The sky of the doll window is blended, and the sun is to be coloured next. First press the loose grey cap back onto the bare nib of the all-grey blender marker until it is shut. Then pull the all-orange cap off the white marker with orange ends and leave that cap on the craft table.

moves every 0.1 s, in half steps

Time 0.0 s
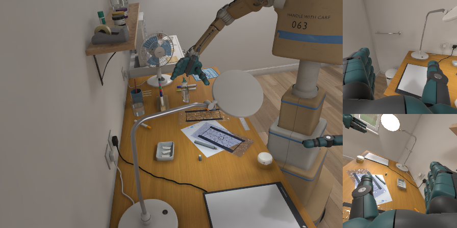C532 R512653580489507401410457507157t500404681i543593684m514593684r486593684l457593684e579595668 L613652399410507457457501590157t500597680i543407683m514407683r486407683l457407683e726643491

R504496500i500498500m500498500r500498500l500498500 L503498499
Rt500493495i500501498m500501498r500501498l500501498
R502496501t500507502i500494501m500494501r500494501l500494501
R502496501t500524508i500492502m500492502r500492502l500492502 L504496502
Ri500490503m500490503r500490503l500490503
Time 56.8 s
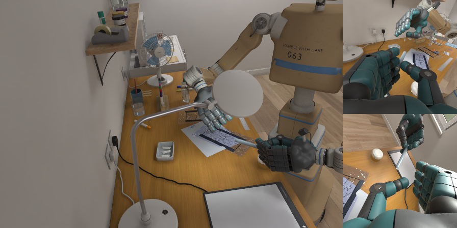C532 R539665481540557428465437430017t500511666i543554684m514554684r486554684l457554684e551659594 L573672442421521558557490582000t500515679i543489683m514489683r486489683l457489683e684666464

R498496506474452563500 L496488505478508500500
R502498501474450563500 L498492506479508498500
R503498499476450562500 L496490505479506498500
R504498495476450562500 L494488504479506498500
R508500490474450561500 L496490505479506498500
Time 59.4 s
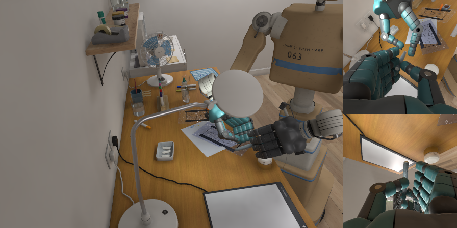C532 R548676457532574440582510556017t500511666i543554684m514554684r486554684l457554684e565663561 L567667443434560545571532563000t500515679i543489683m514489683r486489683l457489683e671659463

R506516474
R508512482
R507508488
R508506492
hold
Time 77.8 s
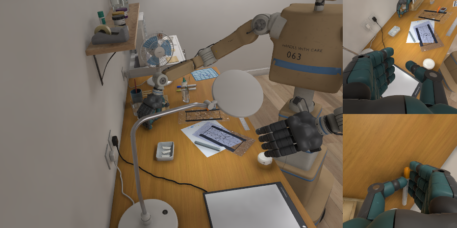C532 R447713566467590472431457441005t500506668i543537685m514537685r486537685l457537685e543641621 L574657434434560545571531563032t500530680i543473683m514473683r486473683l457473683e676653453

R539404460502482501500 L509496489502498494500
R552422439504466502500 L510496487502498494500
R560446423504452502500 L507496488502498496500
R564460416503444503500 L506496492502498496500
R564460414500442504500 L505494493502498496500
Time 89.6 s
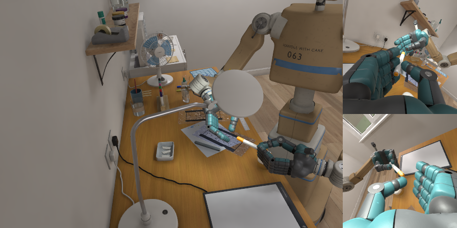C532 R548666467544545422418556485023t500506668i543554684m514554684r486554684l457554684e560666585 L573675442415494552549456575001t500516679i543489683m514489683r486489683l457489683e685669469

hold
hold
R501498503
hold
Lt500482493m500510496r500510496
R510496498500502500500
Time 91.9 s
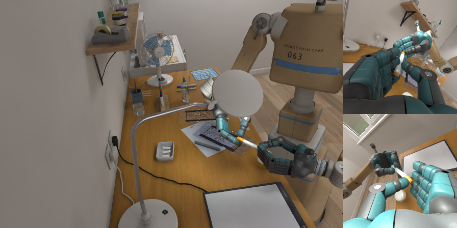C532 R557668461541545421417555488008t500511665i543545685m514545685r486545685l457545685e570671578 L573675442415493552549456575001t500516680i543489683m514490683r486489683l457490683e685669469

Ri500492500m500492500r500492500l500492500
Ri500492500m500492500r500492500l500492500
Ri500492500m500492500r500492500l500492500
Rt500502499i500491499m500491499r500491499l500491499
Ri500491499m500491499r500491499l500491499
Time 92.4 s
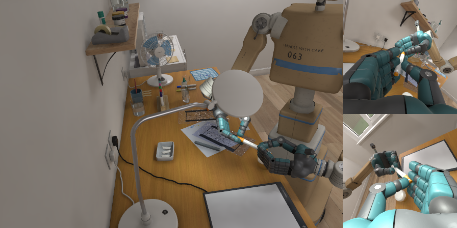C532 R557668461541545421417555489000t500511665i543535685m514535685r486535685l457535685e570671578 L573675442415493552550456575001t500516680i543489683m514489683r486489683l457489683e685669469

Rt500504498i500490498m500490498r500490498l500490498
Rt500505497i500489497m500489497r500489497l500489497
Rt500507495i500489497m500489497r500489497l500489497
R498496504t500509494
R495496507
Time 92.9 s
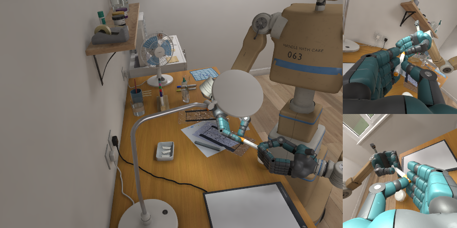C532 R557668461541545421417555488000t500510666i543531684m514531684r486531684l457531684e569671578 L573675442415493552550456575001t500516680i543489683m514489683r486489683l457489683e685669469

R492496510
R490494513
R487494516501502503500
R484494517
R486494513
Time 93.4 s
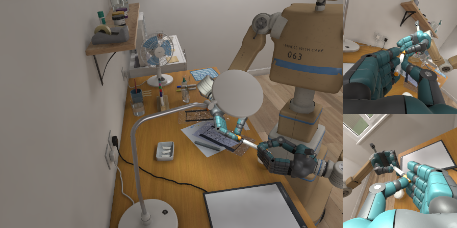C532 R554667464540545420417555489000t500510666i543531684m514531684r486531684l457531684e567670582 L573675442415493552550456575001t500516680i543489683m514489683r486489683l457489683e685669469

R485494515
R484494517
R483492519
R485494515 Lm500511495
R491496511
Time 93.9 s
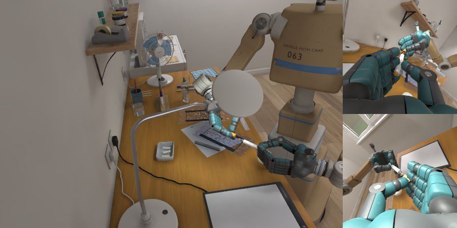C532 R549666468540545420417555489000t500510666i543531684m514531684r486531684l457531684e562667586 L573675442415493552550456575001t500516680i543489683m514489683r486489683l457489683e685669469

R498496506
R501496503
hold
hold
R486502513498496510500
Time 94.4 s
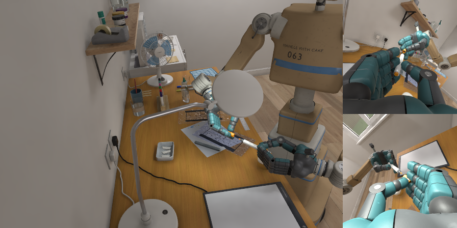C532 R548666469540545420417554489000t500510666i543531684m514531684r486531684l457531684e561667587 L573675442415493552549456575001t500516680i543489683m514489683r486489683l457489683e685669469

R467510523496492524500
R458526523495484543500
R459540520493478558500
R461548516494474565500
R462548519496470566500
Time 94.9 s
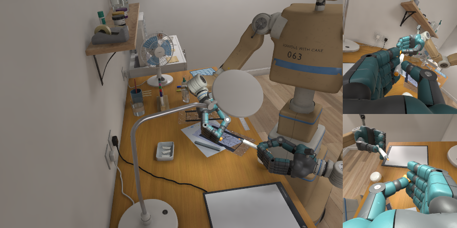C532 R536677474530558424405510470000t500510666i543531684m514531684r486531684l457531684e559665590 L573675442415493552549456575001t500516680i543489683m514489683r486489683l457489683e685669469

R462546519499466565500
R461546520501466564500
R461544520504464562500
R462546523507460561500
R462544523507456560500
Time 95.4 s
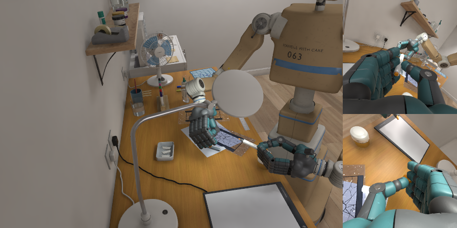C532 R525691480517574434431462439000t500510666i543531684m514531684r486531684l457531684e559665589 L573675442415493552549456575001t500516680i543489683m514489683r486489683l457489683e685669469

R464544524509454556500
R463544526512454555500
R465542526514452554500
R465540526516452550500
R468540525516454544500
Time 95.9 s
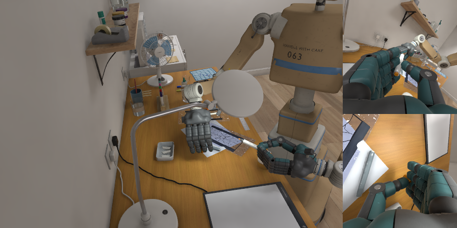C532 R514703487505586449487450415000t500510666i543531684m514531684r486531684l457531684e559665587 L573675442415493552549456575001t500516680i543489683m514489683r486489683l457489683e685669469

R479546519512466529500
R490550509506482516500
R498548506503494508500
R501538503
R504520502
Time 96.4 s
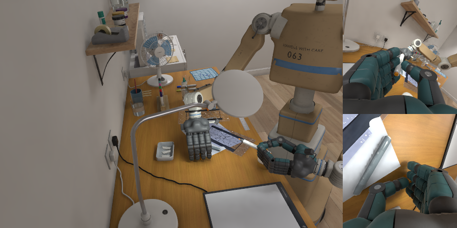C532 R512716489502588453504453412000t500510666i543531684m514531684r486531684l457531684e562667585 L573675442415493552549456575001t500516680i543489683m514489683r486489683l457489683e685669469

R503504499500500500500
hold
hold
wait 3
R502494501
hold
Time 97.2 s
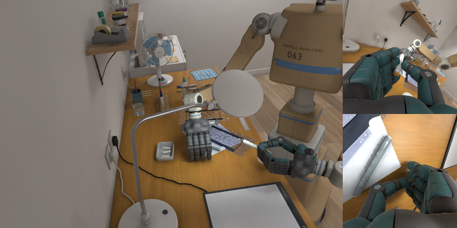C532 R512716489502588453504453412000t500510666i543531684m514531684r486531684l457531684e562668584 L573675442415493552549456575001t500516680i543489683m514489683r486489683l457489683e685669469

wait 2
R502498501
R502502501 Lt500483493
R504504500
R504506500
R502506501
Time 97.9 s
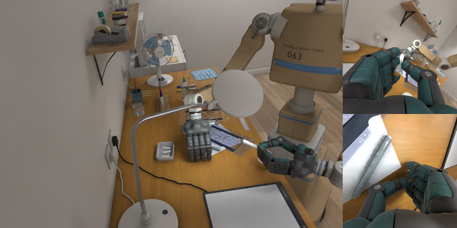C532 R512717489502588453504453412000t500510666i543531684m514531684r486531684l457531684e563668584 L573675442415493552549456575001t500516680i543489683m514490683r486489683l457490683e685669469

R504496502
hold
R502496501
hold
hold
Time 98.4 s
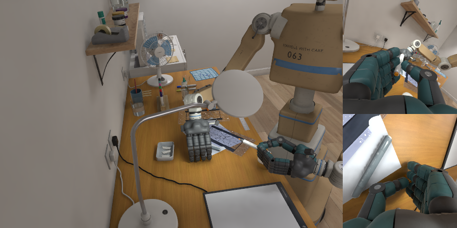C532 R512717489502588453504453412000t500510666i543531684m514531684r486531684l457531684e563668584 L573675442415493552549456575001t500516680i543489683m514490683r486489683l457490683e685669469

hold
hold
R502494501
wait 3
Rt500500499i500510501m500510501r500510501l500510501
Rt500500499i500511502m500511502r500511502l500511502
Rt500500501i500511501m500511501r500511501l500511501
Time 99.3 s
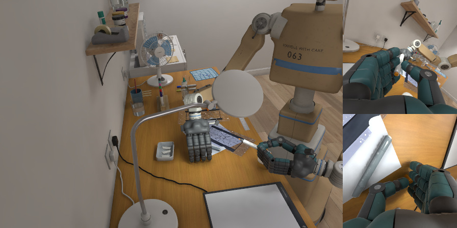C532 R512717489502588453504453412003t500510665i543539686m514539686r486539686l457539686e562668584 L573675442415493552549456575001t500516680i543489683m514490683r486489683l457490683e685669469

Rt500500501i500511501m500511501r500511501l500511501
Ri500508500m500508500r500508500l500508500
Ri500506499m500506499r500506499l500506499
Ri500504498m500504498r500504498l500504498
Ri500504498m500504498r500504498l500504498
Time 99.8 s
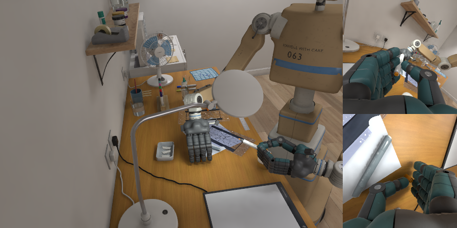C532 R512717489502588453504453412013t500510666i543549685m514549685r486549685l457549685e562668584 L573675442415493552549456575001t500516680i543489683m514490683r486489683l457490683e685669469

Ri500506499m500506499r500506499l500506499
hold
hold
Lm500512494r500510495
R502492501
R503464503 L501494503492502499500
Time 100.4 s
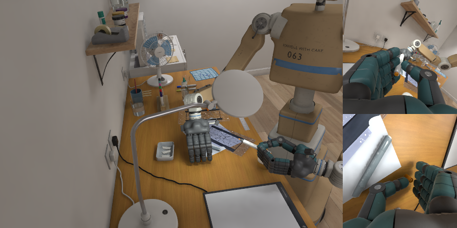C532 R512717489502588453504453412018t500510666i543554684m514554684r486554684l457554684e562668584 L573675442415493552549456575001t500517680i543490683m514490683r486490683l457490683e685669469

R505432504499496502500 L498494506484506497500
R512418497496478509500 L495492507473512497500
R523420488494456515500 L492492508465514496500
R529428482491440520500 L491490505463514495500
R535436480488432523500 L494492504466512494500
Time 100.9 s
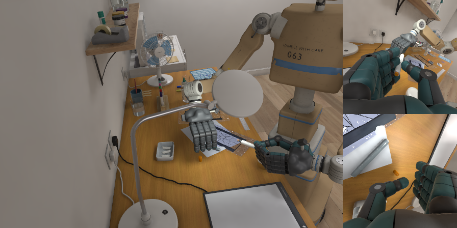C532 R516698487506587451533451419018t500510666i543554684m514554684r486554684l457554684e557664585 L571674443420510560556473579001t500517680i543490683m514490683r486490683l457490683e681665465

R538444477485430526500 L495492502468510493500
R539448473485430526500 L495492502470510494500
R542454468484430528500 L495492502469510496500
R544458462482430527500 L496492500469510496500
R548462459480432526500 L496492498470508494500
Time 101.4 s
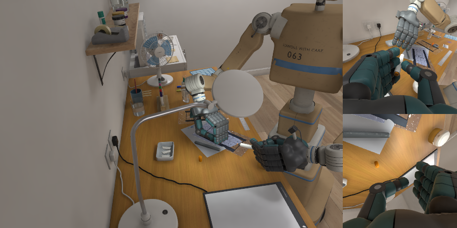C532 R526686479519582446584458466018t500510666i543554684m514554684r486554684l457554684e555662580 L569674444427531561562493578001t500517680i543490683m514490683r486490683l457490683e676661462

R549464456478434527500 L496492498470508494500
R552472454477436529500 L496490498472508495500
R554478449477436529500 L497490497472506495500
R554478449475436529500 L495490496472506495500
R551476452473438528500 L497490497473506493500
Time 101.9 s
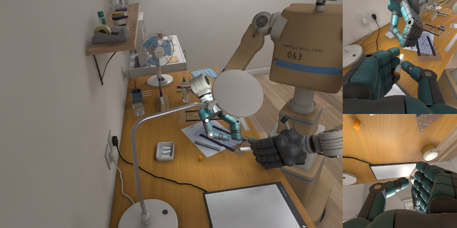C532 R539679466531577445594483529018t500510666i543554684m514554684r486554684l457554684e559661567 L567673442433551554567510573001t500517680i543490683m514490683r486490683l457490683e672659461

R544474462476446527500 L498492495474504494500
R536476472480456522500 L500490496478502495500
R524488473486470513500 L499492497482502497500
R513504473491482507500 L499492497486502496500
R507506483
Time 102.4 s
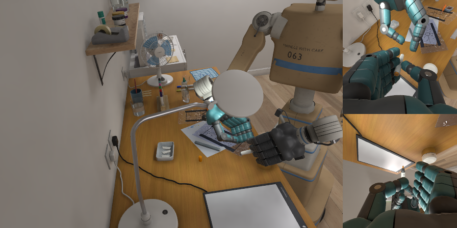C532 R547676457538574445578506562018t500510666i543554684m514554684r486554684l457554684e562660559 L566672441437564545570521569001t500517680i543490683m514490683r486490683l457490683e668658462

R504500495
hold
R503496503499500502500
hold
hold
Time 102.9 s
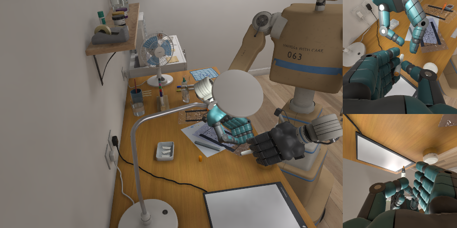C532 R548677456538574445578507563018t500510666i543554684m514554684r486554684l457554684e562660558 L566672441437564545570521568001t500517680i543490683m514490683r486490683l457490683e668657462

hold
hold
hold
R502498501
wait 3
R504504491
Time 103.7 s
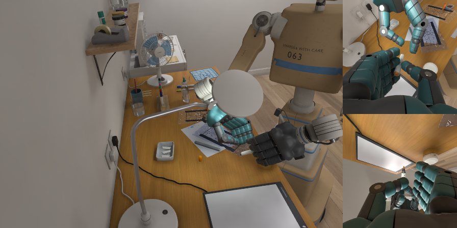C532 R548677456538574445578507563018t500510666i543554684m514554684r486554684l457554684e562660558 L566672441437564545570521568001t500517680i543490683m514490683r486490683l457490683e668657462

R504512480
R505518472501502498500
R508518471
R508516475
R508512482
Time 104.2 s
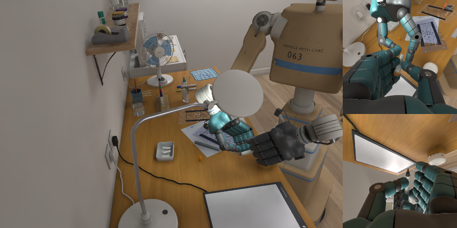C532 R549682449539574445578506562018t500510666i543554684m514554684r486554684l457554684e565659553 L566672440437564545570521568001t500517680i543490683m514490683r486490683l457490683e668657462

R509508489
R509506495
R507502499
hold
hold
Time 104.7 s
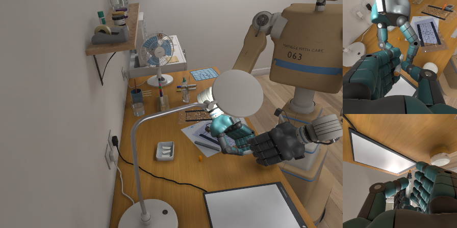C532 R550684447538574445578506562018t500510666i543554684m514554684r486554684l457554684e566660552 L566672441437564545570521568001t500517680i543490683m514490683r486490683l457490683e668658462

hold
Ri500492500m500492500r500492500l500492500
hold
Ri500493500m500493500r500493500l500493500
Ri500493500m500493500r500493500l500493500
Ri500494500m500494500r500494500l500494500
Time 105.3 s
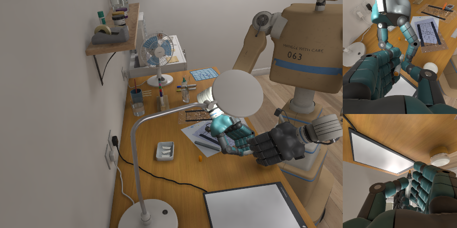C532 R550684447538574445578506562011t500510666i543547684m514547684r486547684l457547684e567660552 L566672440437564545570521568001t500516680i543490683m514490683r486490683l457490683e668657462

Ri500494500m500494500r500494500l500494500
Ri500494500m500494500r500494500l500494500
Ri500494500m500494500r500494500l500494500
Ri500493499m500493499r500493499l500493499
Ri500492499m500492499r500492499l500492499
